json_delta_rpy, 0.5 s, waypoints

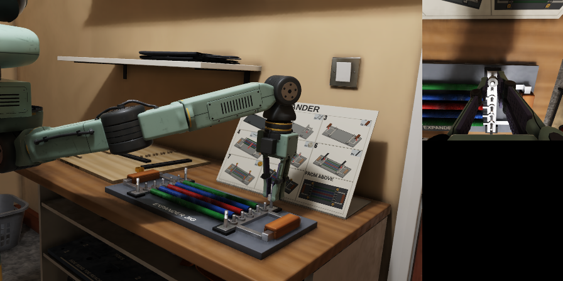R 607 -533 67, 0 1 -100, 0 -100 -1, 18. Base. Camera -178 -998 354, 75 64 -19, 66 -75 5

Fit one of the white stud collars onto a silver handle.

{"arm": {"position": {"x": 1.9, "y": 3.1, "z": -2.7}, "rotation": {"roll": -0.1, "pitch": 0.0, "yaw": -0.1}, "grip": 0.08}}
